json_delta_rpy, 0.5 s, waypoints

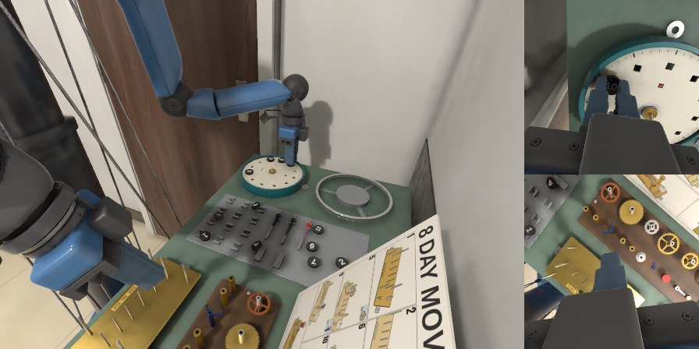R 345 -219 189, 34 31 -89, 67 -74 0, 0. L 416 346 47, 0 0 -100, -17 -99 0, 13. Base. Camera 544 -371 477, -25 79 -56, 96 29 -2

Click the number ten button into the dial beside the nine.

{"right": {"position": {"x": 0.1, "y": 0.0, "z": -0.1}}, "left": {"position": {"x": 0.3, "y": -0.1, "z": -19.0}}, "base": {"forward": 0.1, "left": 0.1, "turn_left": 0.0}}
